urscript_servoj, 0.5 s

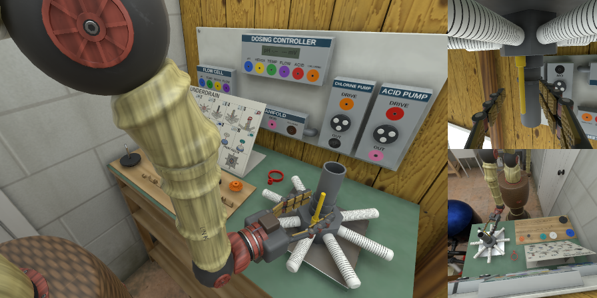R joints 40 13 85 78 -5 -86 1, 519 -376 152, 82 -57 -1, 57 82 1, 63. Torso joints 289. Base. Camera 113 -348 571, 73 39 -56, 45 -89 -3
servoj([0.6941, 0.2249, 1.4886, 1.3556, -0.0820, -1.4956, 0.0125])
rq_move(134)
set_torso([0.289])
set_base([0.000, 0.000, 0.0000])

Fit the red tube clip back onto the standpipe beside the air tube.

servoj([0.6706, -0.1945, 1.2039, 1.8133, -0.0501, -0.8972, 0.0013])
rq_move(117)
set_base([0.000, 0.000, 0.0001])
